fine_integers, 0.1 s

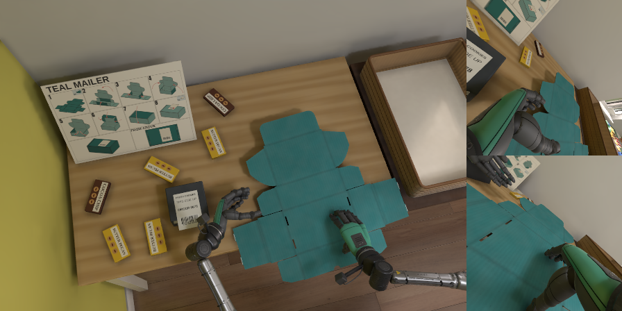R 492 95 813, 28 7 -96, 93 24 29, 96, tips 15 -12 123, 21 106 124, 4 106 125, -13 107 122, -28 104 102. L 580 374 914, 25 -96 -13, -85 -29 44, 80, tips 15 1 125, 21 -95 126, 4 -95 125, -12 -95 122, -28 -95 107. Base. Camera 252 442 2121, 37 -2 -93, -5 -100 0
49222,9490,81280,17947,23262,3416,9600,1465,-1236,12292,2110,10598,12412,442,10624,12502,-1253,10676,12160,-2815,10440,10220,58007,37355,91370,16500,-7541,10039,8022,1539,67,12484,2091,-9455,12576,419,-9456,12526,-1245,-9501,12152,-2762,-9545,10684,0,0,0

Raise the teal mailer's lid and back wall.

49156,9469,80771,17342,22451,4848,9600,1492,-1200,12307,2113,10562,12425,441,10606,12504,-1256,10666,12164,-2816,10434,10224,60179,37814,91270,15948,-4671,10155,8057,1542,119,12492,2085,-9529,12576,373,-9445,12525,-1249,-9481,12154,-2747,-9572,10657,-14,1,1
